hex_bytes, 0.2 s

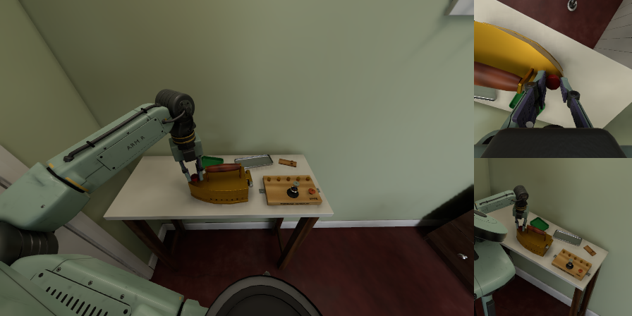R -149 404 375, 1 100 0, -91 0 -41, 25. Base. Camera 521, 0 66 75, 100 0 0

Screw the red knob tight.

8038047FD7FC803807B40800800800
